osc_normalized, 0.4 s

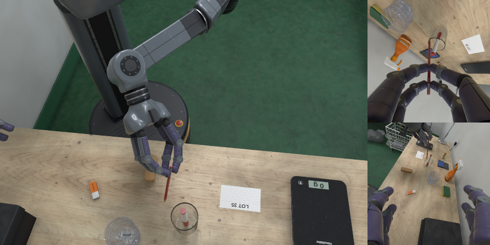R 446 -517 335, 61 45 -65, 76 -56 32, 151, tips 22 -87 176, 22 87 176, -22 87 176, -22 -87 176. L 711 -183 261, 74 -18 -65, -1 96 -28, 0, tips 22 9 175, 22 -7 175, -22 -11 177, -22 12 177. Camera 1031 -302 981, -47 28 -84, 60 80 -7

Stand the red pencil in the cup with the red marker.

[0.000, 0.000, 0.000, 0.000, 0.000, 0.000, -1.00, 0.000, 0.000, 0.000, 0.000, 0.000, 0.000, 0.000, 0.000, 0.000, 0.000, 0.000, 0.000, 0.128, 0.016, -0.044, 0.353, -0.204, -0.354, 1.00, 0.000, 0.000, 0.000, 0.000, 0.000, 0.000, 0.000, 0.000, 0.000, 0.000, 0.000, 0.000]
